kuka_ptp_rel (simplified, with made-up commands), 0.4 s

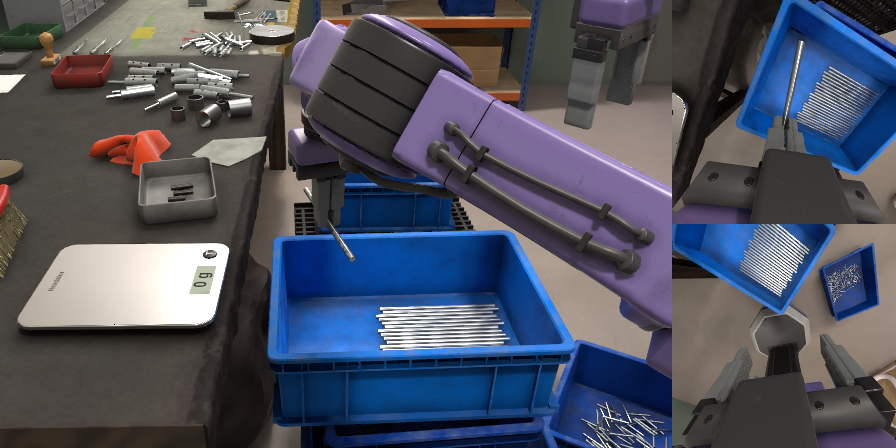R joints 141 38 74 118 99 106 -140, 348 -85 963, 0 0 -100, 0 -100 0, 94. L joints 110 15 58 68 -38 -83 40, 615 83 784, 8 -4 -100, -45 -89 0, 7. Torso joints 566. Camera 74 626 1216, 60 -62 -50, -72 -69 0

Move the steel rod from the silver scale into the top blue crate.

R: PTP_REL {A1 0.08, A2 -0.01, A3 0.03, A4 -0.07, A5 0.03, A6 0.12, A7 -0.09}
L: PTP_REL {A1 -9.25, A2 -5.23, A3 0.07, A4 -5.35, A5 -5.54, A6 6.16, A7 -12.88}
L: GRIP(0.0)
